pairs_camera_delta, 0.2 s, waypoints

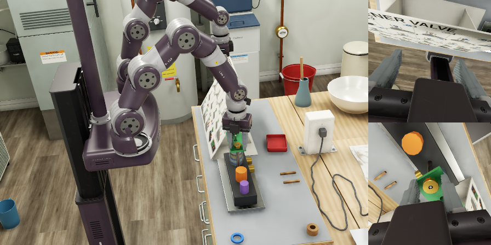R 192 79 1604, 9 84 54, -94 -10 31, 40. L 157 -219 1837, 9 84 54, 7 53 -84, 94. Base. Camera 1131, -9 -84 -54

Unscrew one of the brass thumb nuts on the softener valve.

R: position x=+0 y=+0 z=+0 rotation rx=+0.0 ry=+0.0 rz=-0.1 | L: position x=+0 y=+0 z=+0 rotation rx=-0.1 ry=-0.1 rz=+0.0 | base forward=+0 left=+0 turn_left=+0.0
